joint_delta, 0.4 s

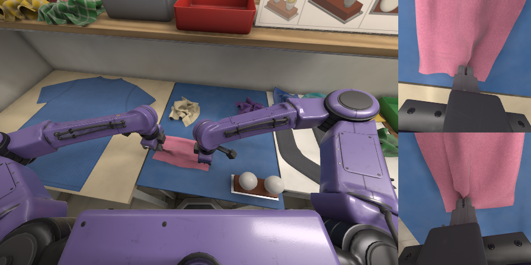R joints 100 27 74 125 -63 -91 45, 328 -28 25, 0 -1 -100, 98 -19 0, 2. L joints 90 60 81 129 -64 -100 0, 384 181 25, 0 0 -100, -98 19 0, 2. Torso joints 624. Base. Head 0 57. Camera 120 0 566, 54 0 -84, 0 -100 0

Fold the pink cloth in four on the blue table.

R489502500507486502507502 L495503496507490505502502 T499 B500500500 E501500
